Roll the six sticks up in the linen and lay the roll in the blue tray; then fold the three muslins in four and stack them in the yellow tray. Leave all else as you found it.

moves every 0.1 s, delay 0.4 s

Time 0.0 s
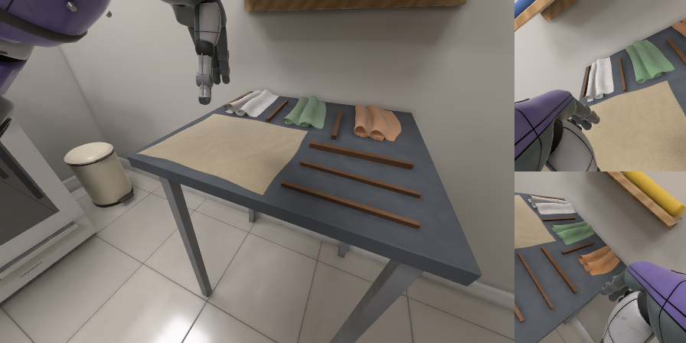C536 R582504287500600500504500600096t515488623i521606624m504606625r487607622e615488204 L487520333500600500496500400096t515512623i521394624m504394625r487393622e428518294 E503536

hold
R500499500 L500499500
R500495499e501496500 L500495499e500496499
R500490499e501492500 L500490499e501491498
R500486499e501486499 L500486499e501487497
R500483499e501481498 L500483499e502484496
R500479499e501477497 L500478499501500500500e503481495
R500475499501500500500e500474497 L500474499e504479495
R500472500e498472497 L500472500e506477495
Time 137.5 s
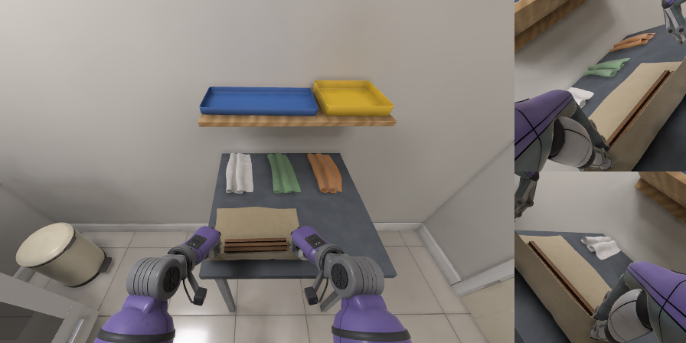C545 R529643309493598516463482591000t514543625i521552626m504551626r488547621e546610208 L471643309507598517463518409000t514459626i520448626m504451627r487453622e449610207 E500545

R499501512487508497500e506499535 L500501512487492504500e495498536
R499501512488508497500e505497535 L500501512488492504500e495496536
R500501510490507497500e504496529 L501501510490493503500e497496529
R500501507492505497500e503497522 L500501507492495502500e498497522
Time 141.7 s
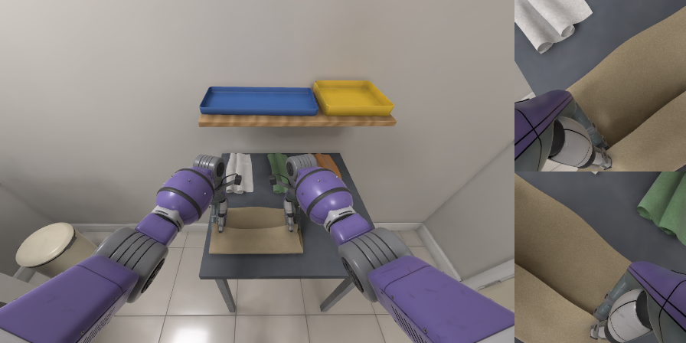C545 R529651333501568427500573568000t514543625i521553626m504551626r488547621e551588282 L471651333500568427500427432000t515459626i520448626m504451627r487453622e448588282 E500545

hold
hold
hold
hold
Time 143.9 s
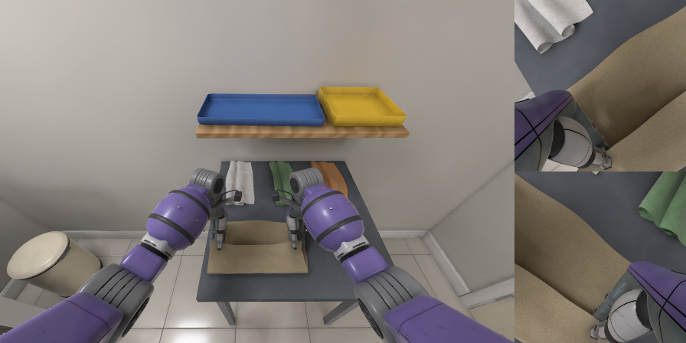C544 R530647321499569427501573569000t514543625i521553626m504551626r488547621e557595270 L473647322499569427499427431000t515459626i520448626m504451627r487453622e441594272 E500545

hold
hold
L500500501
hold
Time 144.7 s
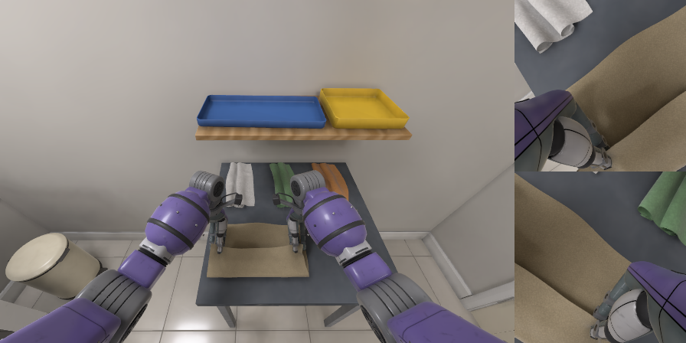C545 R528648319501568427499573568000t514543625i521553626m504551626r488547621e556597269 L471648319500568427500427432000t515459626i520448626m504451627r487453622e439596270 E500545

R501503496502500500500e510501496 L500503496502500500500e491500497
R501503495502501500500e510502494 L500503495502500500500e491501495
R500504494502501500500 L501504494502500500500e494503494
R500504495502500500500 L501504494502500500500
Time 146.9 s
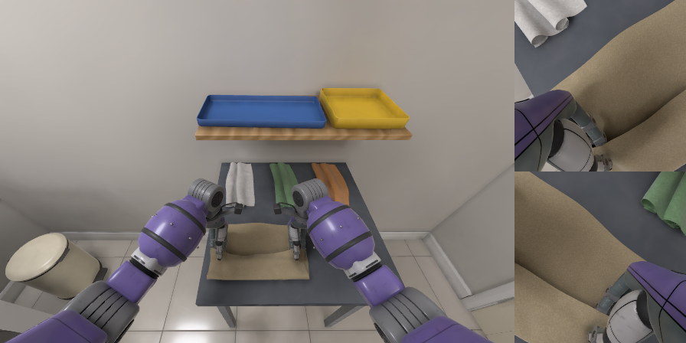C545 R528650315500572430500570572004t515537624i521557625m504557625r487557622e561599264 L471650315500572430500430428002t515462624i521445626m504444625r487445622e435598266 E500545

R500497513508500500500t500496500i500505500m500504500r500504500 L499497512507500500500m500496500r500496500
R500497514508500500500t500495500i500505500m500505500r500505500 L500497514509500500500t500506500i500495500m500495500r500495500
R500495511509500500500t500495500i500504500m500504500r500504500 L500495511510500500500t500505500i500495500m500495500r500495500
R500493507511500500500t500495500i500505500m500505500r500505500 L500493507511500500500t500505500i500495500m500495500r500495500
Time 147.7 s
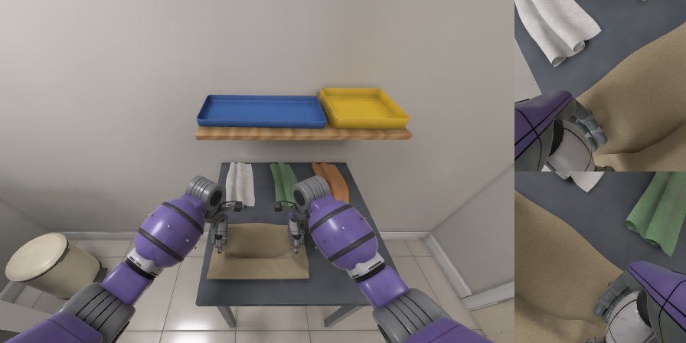C545 R528648321500582443500557582029t515525624i521569625m504569625r487569622e562599263 L471648321500582443500443418029t515475624i521431625m504431625r487431622e433598265 E500545

R500489495513500500500i500504500m500504500 L500489495514500500500i500496500m500496500
R500491496510500501500t500496500i500504500m500504500r500504500 L500491496510500500500t500504500i500497500m500496500r500496500
R500494498507500501500t500497500 L500495497506500500500m500498500
R500498499503500500500 L500498499503500500500
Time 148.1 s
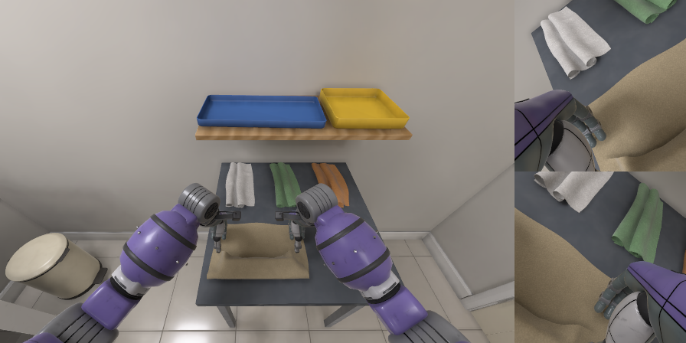C545 R528643322500592461500539592040t515520624i521574625m504574625r487575622e566601256 L471643321500592461500461408041t515481624i521425625m504425625r487425622e428600258 E500545

hold
hold
hold
R498501496502500501500t500499500i500502500m500501500r500502500 L502501496501500499500t501502500i500498500m500498500r500499500
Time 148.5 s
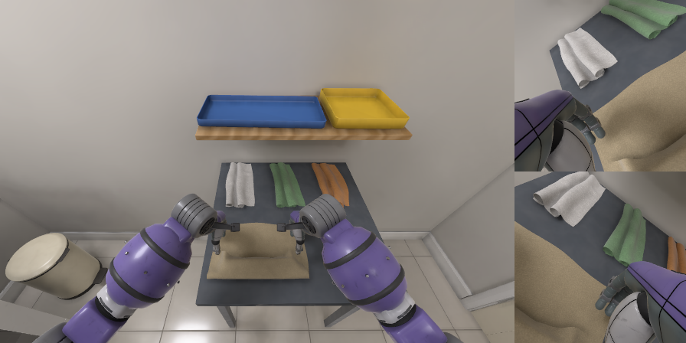C545 R528640321500597474500526597049t515515624i521579625m504579625r487579622e570603249 L471640320500597474500474403049t514485624i521421625m504421625r487420622e425601251 E500545

R495501492504500503500t500498500i500503500m500502500r500503500 L505501492504499497500i500497500r500498500
R492502486506501505500t500496500i500504500m500504500r500504500 L507502487506499495500t500504500i500496500m500496500r500496500
R491502484508501507500t500498500i500502500m500502500r500502500 L509503484508499493500m500498500r500498500
R490503482509501507500t500495500i500504500m500505500r500504500 L510503483509499493500t500505500i500496500m500495500r500496500
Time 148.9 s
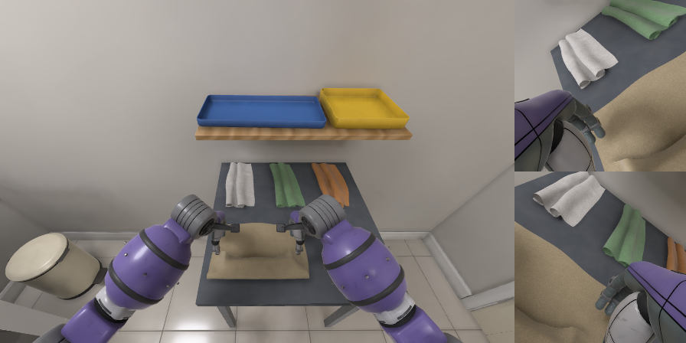C545 R528640320500597474500526597050t515514624i521579625m504579625r487580622e570603248 L471640320500597474500474403050t515485624i521421625m504421625r487420622e424601251 E500545

R490503482509501507500t500498500i500502500m500502500r500502500 L511503482509499493500t500502500i500498500m500498500r500498500
R489504482509501507500t500494500i500506500m500506500r500505500 L511503482509499493500t500505500i500495500m500495500r500494500
R489504483508501507500t500498500i500502500m500502500r500502500 L510504482509499493500t500502500i500498500m500499500r500498500
R491505486507501506500t500495500i500504500m500505500r500505500 L508506486508499494500t500505500i500495500m500495500r500496500
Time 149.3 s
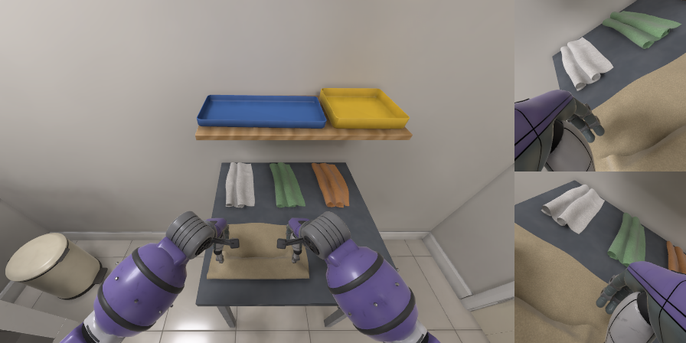C545 R524641315492598484499516599056t515511624i521583625m504583625r487583622e571604240 L474641315508598484500484401057t515489624i521417625m504417625r487417622e423602243 E500545

R493508489507500505500i500503500m500503500 L506508489506500496500
R497511493505500503500 L503511494505500498500
R499513497504500501500 L501513497504500499500
R500514499503500500500 L501514498503500499500
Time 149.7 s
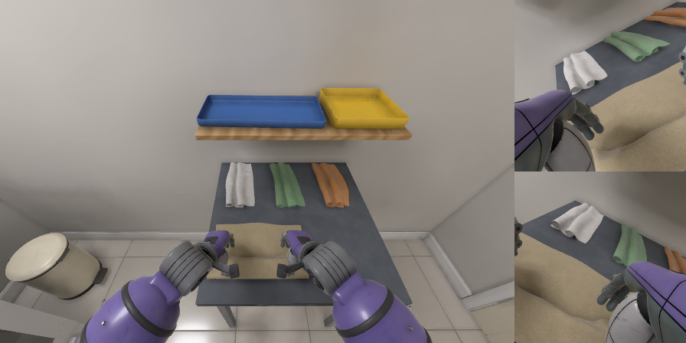C545 R520642309483598495500505600066t514507624i521588625m504587625r487588622e573604227 L479642309517598495500495400065t515493624i521413625m504413625r487412622e421603230 E500545

R499514498503500500500e500499494 L500514499503500500500
R500512498e500499496 L500512499503500500500
R500509499502500500500e500499496 L500508499
L500504499501500500500
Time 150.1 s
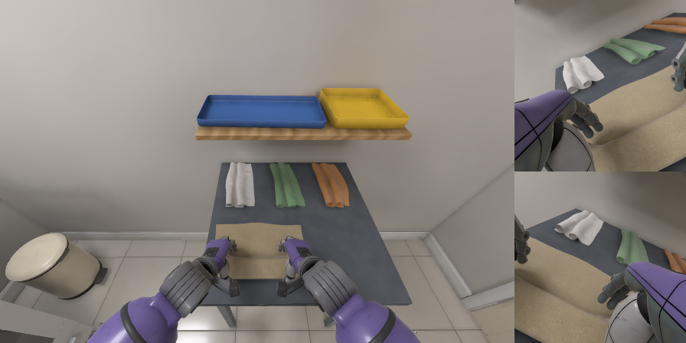C545 R518647306479598504500496600072t514504624i521590625m504590625r487591622e573604219 L480647306521598503500503400072t515496624i521410625m504410625r487410622e421603223 E500545

hold
L500501500
hold
Rt501500500i500498500r500498500 Lt500499500i500501500m500501500
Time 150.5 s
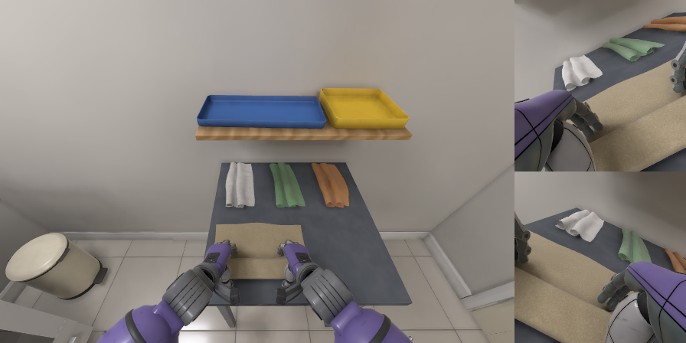C545 R518652306479598507500493600072t514504624i521590625m504590625r487591622e573604217 L480651306521598507500507400072t515496624i521410625m504410625r487410622e422603220 E500545

Rt501501500i500499500m500499500r500499500
Rt500502500i500497500m500497500r500498500 Lt500497500i500503500m500503500r501502500
R500500499501500500500t500503500i500497500m500499500r500494500 L500500499501500500500t500494501i500504501m500501500r501507500
Rt500508500i500494500m500498500r500493500 Lt501490501i500506501m500502500r500507500
R500501499501500500500t500504500i500497500m500496500r500497500 L500500499501500500500t500499500i500501500m501500500r500502500
R500501499501500500500t500503500i500497500m500498500r500496500 L500500500501500500500t500497500i500502500m500502500r500503500
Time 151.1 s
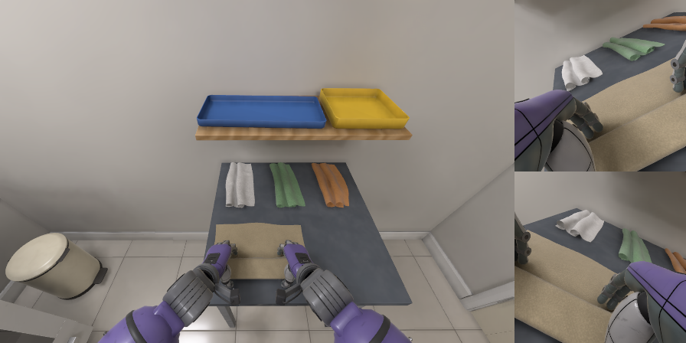C545 R518652306479598507500493600070t515504624i521589625m504590625r487590622e573604217 L481652306521598507500507400070t515496624i521410625m504410625r487410622e422603220 E500545

R500501499501500500500m500498500r500499500 L500500499501500500500t500501500m500502500r500501500
R500500499501500500500t500503500i500496500m500495500r500497500 L500500499501500500500t500497500i500505500m500505500r500503500
R500500499501500500500 L500500499501500500500m500505500
R500500499501500500500t500504500i500496500m500495500r500497500 L500500499501500500500t500496500i500505500m500505500r500504500
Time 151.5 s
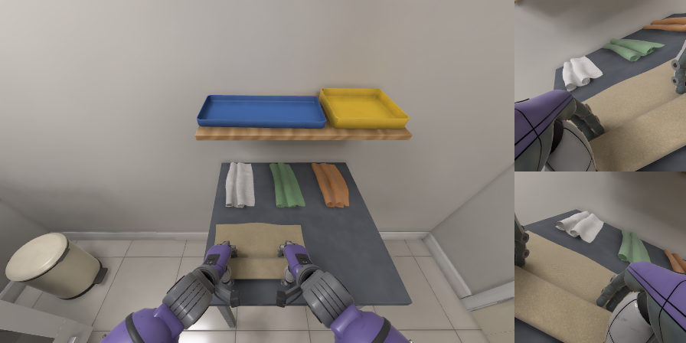C545 R518652306479597508500492600060t515510625i521584625m504586625r487584622e573603216 L481652306521597508500508400061t515490625i521415626m504412625r488416622e422603219 E500545

R500500499501500500500t500502500i500499500m500499500r500495500 L500500499501500500500m500505500
R500500499501500500500t500506500i500496500m500499500r500495500 L500500499501500500500m500501500r500505500
R500500500502500500500t500503500m500496500r500497500 L500501499501500500500t500493499i500504499m500502499r500505500
R500500500i500498500m500498500r500497500 L500501499501500500500t500496500i500505500m500505500
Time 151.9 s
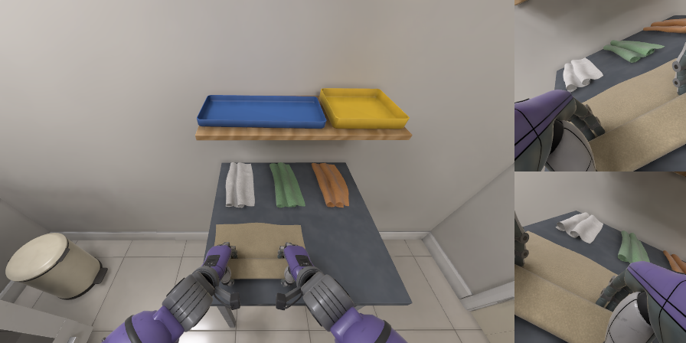C545 R518652305479597509499490600054t515512625i521580625m504581625r487581622e573603215 L481652305521597510500510400054t515487625i521419626m504417625r488419622e422602218 E500545

Rt500507499i500496500m500497500r500496500 L500500500501500500500t500496500
R500500499501500500500t500512498i500493499m500496499r500496500 L500500500501500500500t500496500i500504500m500504500r500504500
Rr500496500 L500501499501500500500t500499500i500501500
R500501499501500500500t500506499i500496500m500497500r500495500 L500501499501500500500t500495499i500504499r500505500e498499499
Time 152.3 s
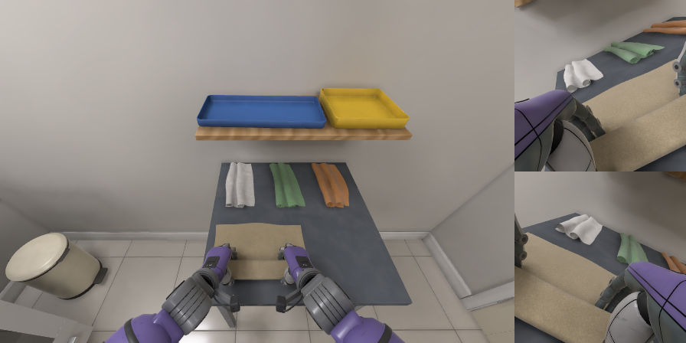C545 R518652305479597512499488599046t515517625i521577625m504578625r487576622e572603214 L481652305521597511500511401045t515482624i521424625m504421625r488424622e422602217 E500545

R500501499 L500501499501500500500t500492499i500505499m500502500r500505499e498499499
Ri500496500r500495499 Le499500499
Rt500506500m500498500r501497499 Lr500502499
Lm500502500
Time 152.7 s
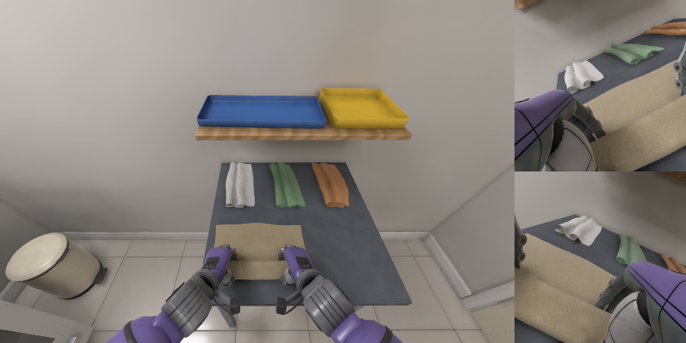C545 R518652305479597513499487599038t515521624i521574625m504575624r487574622e572603213 L481652305521597513500513401041t515482625i521426626m504425625r487426622e422602217 E500545

Ri500496499 Lt500493499i499505500
Rt500506499i500496499m500497500 Lt500494499m500502500
Li500505499
Lt500494499i500505499m500503499
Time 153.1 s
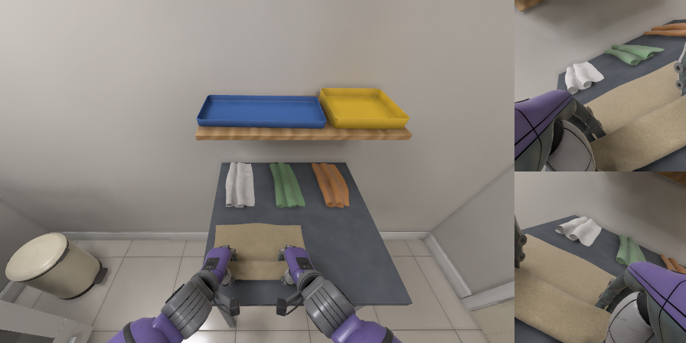C545 R518652305479597513499486599036t515521624i521572625m504573625r487573622e572603213 L481652305521597513500514401038t516479624i521427625m504426625r487428621e422602216 E500545

hold
Lt500493499i500506499
Ri500496500 Lt500494499i500505499
hold
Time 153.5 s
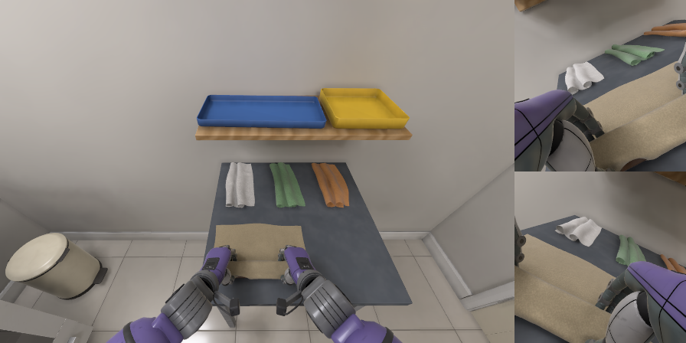C545 R518651305479597513499486599033t516524624i521571625m504573625r488572622e572603213 L481652305521597513500514401034t516477624i521428626m504427625r487429621e422602217 E500545

hold
Rt500506499m500497499
hold
hold
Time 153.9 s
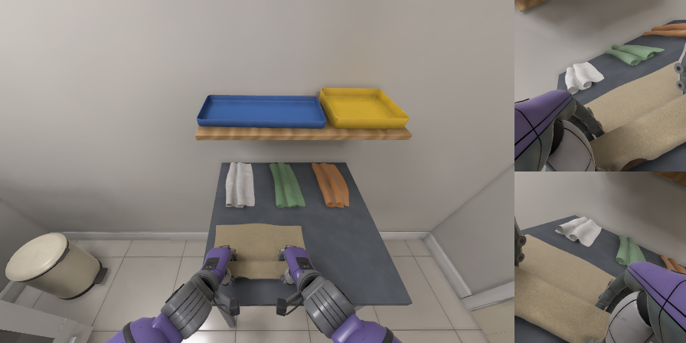C545 R518651305479597513499486599033t516524624i521570625m504573625r488572622e572603213 L481652305521597513500514401034t516477624i521429625m504427625r487429621e422602217 E500545

hold
R500502499
hold
hold
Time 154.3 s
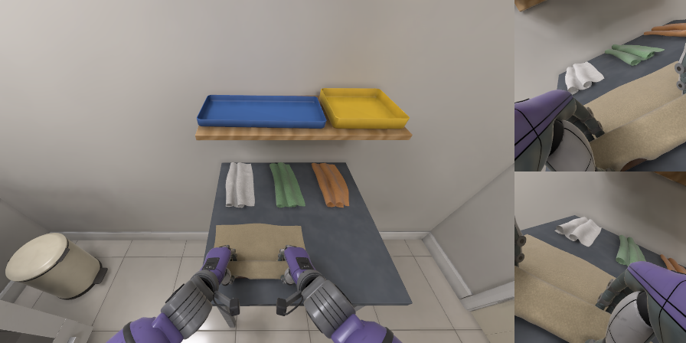C545 R518651305479597513499486599033t516523624i521570625m504572625r488572622e572603213 L481652305521597513500514401034t516477624i521429625m504427625r487429621e422602217 E500545

Li500505499
Lt500492499i500506499
Lt500491499i500507499m500503500
Lt500490498
Li499508499m500504500
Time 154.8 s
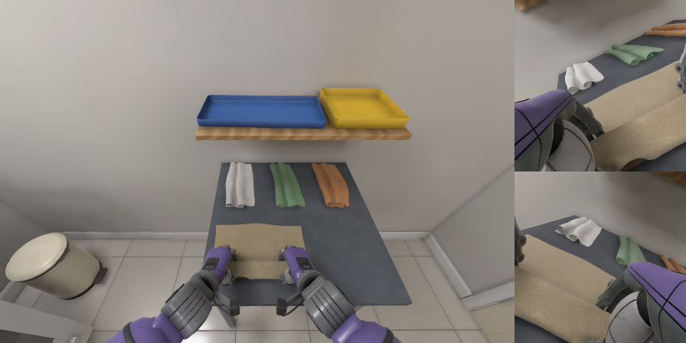C545 R518651305479597513499486599033t516524624i521570625m504572625r488572622e572603213 L481652305521597513500514401034t516477624i521429625m504427625r487429621e422602217 E500545

Lt500490498m500504499
hold
Rt500504499i500497499m500497500 Lt500495499i500504499
Lt500497500i500501500
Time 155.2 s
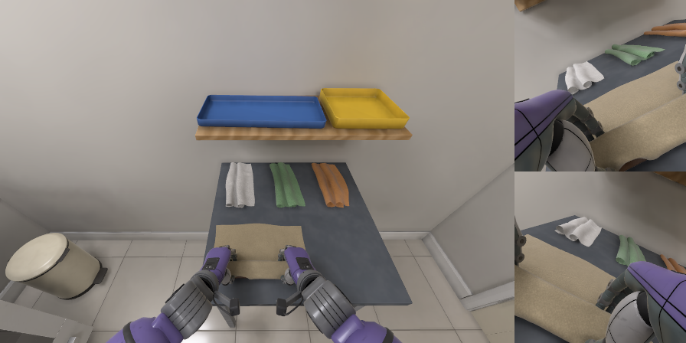C545 R518651305479597513499486599033t516524624i521570625m504572625r488572622e572603213 L481652305521597513500514401033t516476624i522429625m504428625r487429621e422602217 E500545

Rt499501500i499500500m500498500 Lt499499500i500499500m500503500
R500502499t499497501i500504501m501500500r500501500 Lt499503500i500496500m500500501r500499500
Rt499494501i500506501m500501500r500502500 L500503498t499506501i500493501m500498501r500498500
R500502499i500506500m500501500r500502500 Li500495501
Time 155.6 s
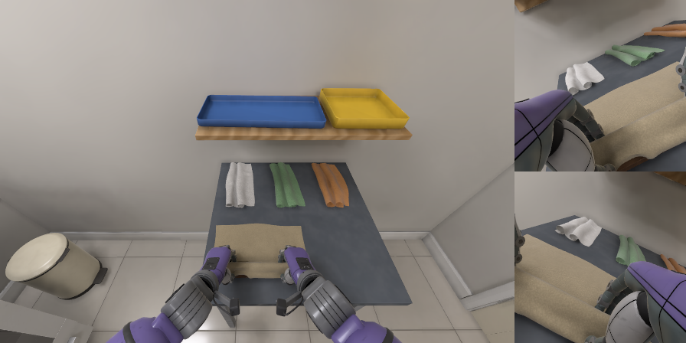C545 R518651305479597513499486599027t516527623i521567625m504571625r488571622e572603213 L481651305521597514500514401026t516472623i521434625m504428625r487429621e422602217 E500545

R500502498t499492500i500505500m499503500r500503500 L500503498t499508501i500495500m500496500r500497500
R500502498t499493500i500502500m500502500 L500503498500500500500i500498500m500498500r500498500
Rt499492500i500503500m500504500r500503500 L500502498t499509500i500496500m500496500r500497500
R500501499t500496500i500503500m500504500r500503500 L500501498i500498500m500498500
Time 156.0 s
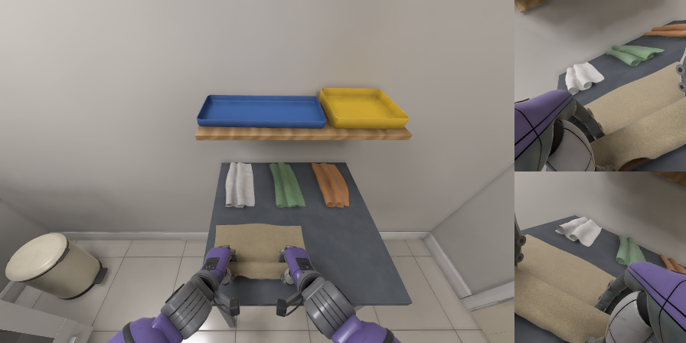C545 R518651305479597513500486599031t516526624i521570625m504572625r488572622e572603213 L481651305521597514500514401030t516474624i521430625m504428625r487428621e422602216 E500545

Rt500499500m500502500 Lt500502500i500497500m500497500r500497500
R500500499t500501500 L500500499t500499500m500499500
Rm500499500
Lm500501500
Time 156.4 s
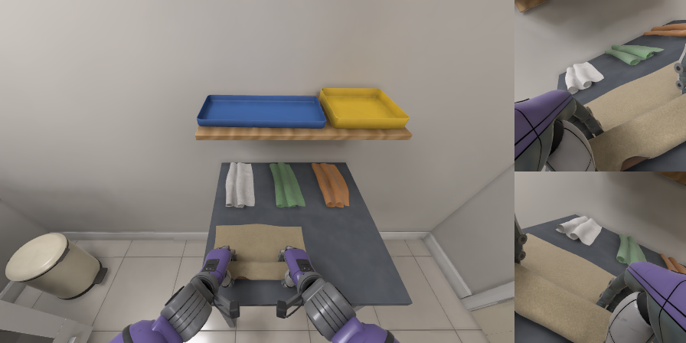C545 R518652304479597513499487599044t515517624i521575625m504576625r488575622e572603212 L481652304521597514500514401043t515483625i521426626m504424625r487425621e422602215 E500545

Lt500499500
hold
R500500500501500500500
R500500500502500500500 L500500500501500500500
R500500499503501500500t500501500r500499500 L500500500502500500500t500499500i500501500r500502500
R500500499504501500500t500505500i500498500m500499500r500495500 L500501499504500500500m500501500r500501500
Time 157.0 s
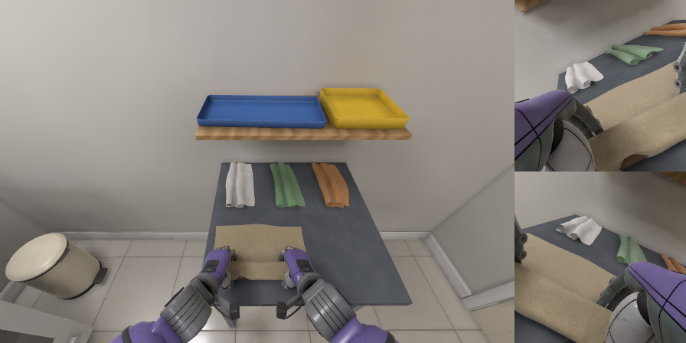C545 R518652304479597513499487599047t515516624i521577625m504578625r488577622e572603212 L481652304521597514500514401047t515484625i521423626m504422625r487422621e422602215 E500545

R500501499505500500500t500502500i500499500m500498500r500499500 L500501499506500500500r500502500
R500501500505500500500t500503500i500498500r500496500 L500501499505500500500t500495500i500503500m500502500r500506500
R500501500503500500500t500503500i500498500m500498500r500496500 L500501500503500500500t500499500i500501500r500501500
L500501500502500500500r500499500
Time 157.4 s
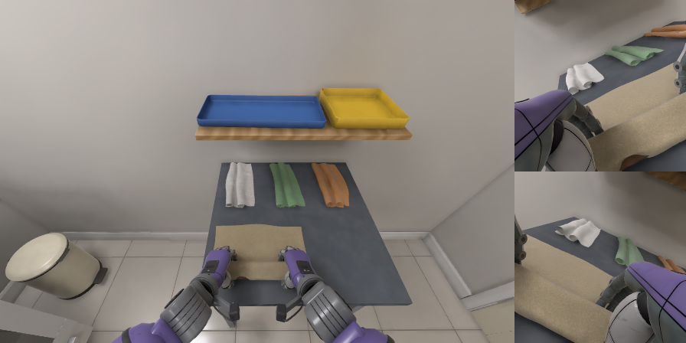C545 R518652304479597516500484599046t515516624i521577625m504577625r488577622e572602210 L481652304521597515500515401046t515484625i521423626m504422625r487422621e422602214 E500545

Ri500498500r500497500 L500501500
Rm500499500r500497500
Lt500499500i500501500r500502500
Rt500501500r500498500 Lm500501500r500501500
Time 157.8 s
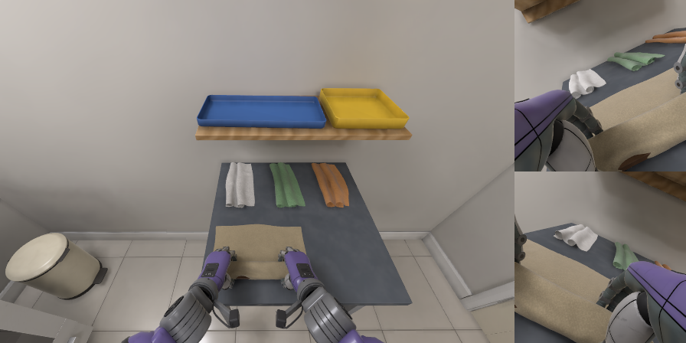C545 R518652304479595522500478598040t515520624i521575625m504575625r488573622e570602208 L481652304521595521500522402042t515481625i521425626m504424625r487426621e423602212 E500545

Rr500501500 L500501501t500498500i500502500m500502500r500502500
R500501501m500499500r500502499 Lt500496500i500503500r500505500
L500501501t500495499
Li500503499m500502499r500505500
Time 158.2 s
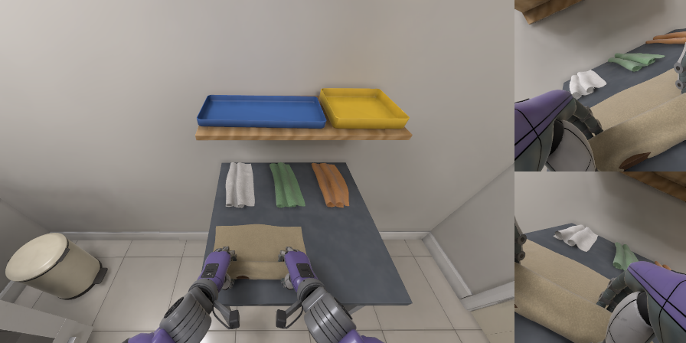C545 R518652304479595522500478598039t515520624i521574625m504574625r488572622e570602208 L481652304521595522500523403042t515481624i521425626m504424625r487425621e423602211 E500545

R500501501501500500500 Lm500502500
Rt500502500i500499500m500498500r500499500 Li500501500
Rt500505500i500498500m500499500r500494500 Lt500496500
L500502500
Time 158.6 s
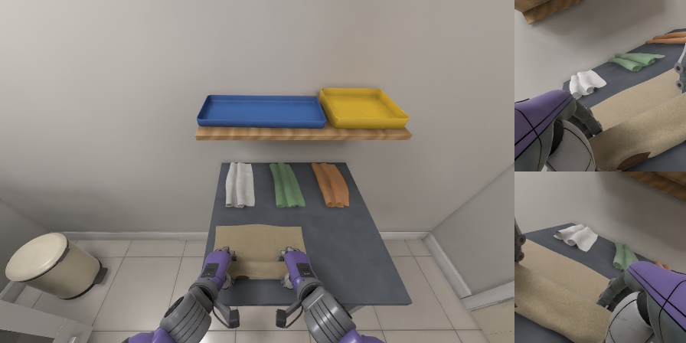C545 R518652304479595521500478598039t515520624i521573625m504574625r488574621e570602208 L480652304521595522500523403038t515479624i521428626m504426625r487428622e423602211 E500545

Ri500498500m500498500 L500502501t500495500i500501500
Rt500505499i500498500r500495500 Lm500502500r500504500
Rt500505499i500498500m500497500r500499500 Lt500495499i500502499r500501500
Li500502500
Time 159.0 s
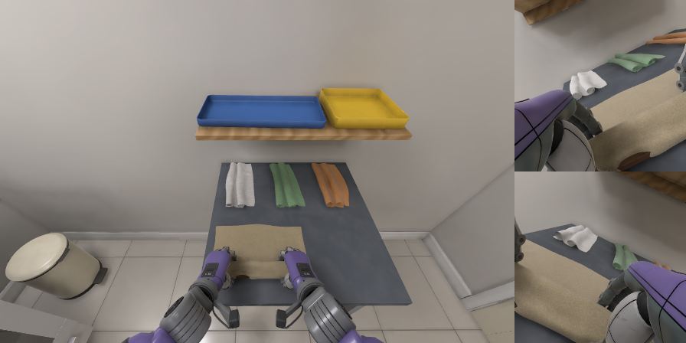C545 R518652304479595522500477597037t515521625i521572625m504573625r488572621e570602208 L480652304521595522500523403037t515480624i521429625m504427625r487429622e423602211 E500545

Rt500503500 Li500501500r501502499
Rt500502500
Rt500501500
Rr500499500 Lr500501500
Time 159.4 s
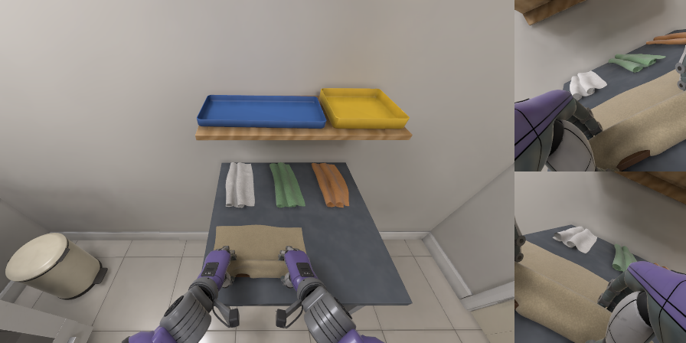C545 R518652305479595523500477597034t515523624i521570625m504573626r488571622e570602208 L480652305521595523500523403035t516478624i521430625m504426625r487430622e423602212 E500545

hold
hold
Ri500501500
hold
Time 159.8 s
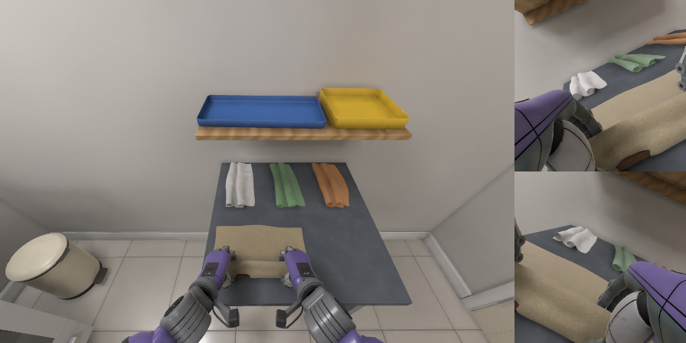C545 R518651305479595523500476597034t515523625i521570625m504574626r488571622e570602207 L480652305521595523500523403034t516477624i521430625m504426626r488429622e423602212 E500545

Rt500501500
hold
hold
hold
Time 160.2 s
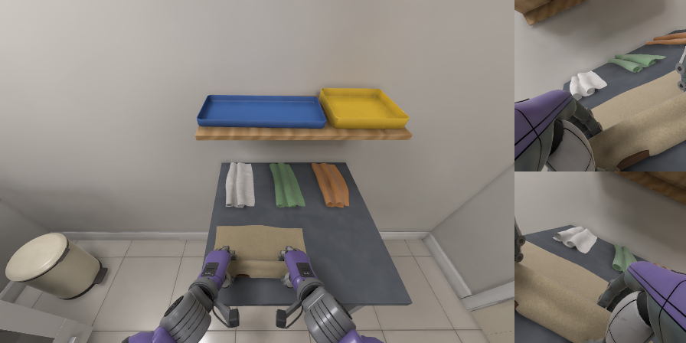C545 R518651305479595523500476597034t515523625i521570625m504574626r488571622e570602207 L480652305521595523500523403034t515477624i521430625m504426626r487429622e423602212 E500545

hold
hold
hold
hold
